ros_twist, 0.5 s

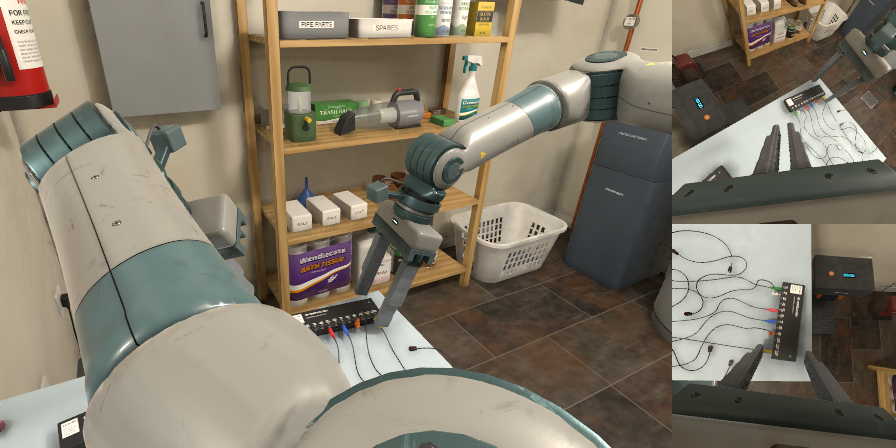R 639 -315 847, 27 20 -94, 62 -78 1, 76. L 771 -117 969, -8 -54 -84, -92 -27 27, 14. Camera 516 259 1293, 28 -85 -45, -95 -32 2

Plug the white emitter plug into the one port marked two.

right_twist: {linear: {x: 0.028, y: 0.027, z: 0.090}, angular: {x: 0.05, y: -0.03, z: 0.00}}
right_gripper: {position: 0.076}
left_twist: {linear: {x: 0.000, y: 0.000, z: 0.000}, angular: {x: 0.00, y: 0.00, z: 0.00}}
left_gripper: {position: 0.014}
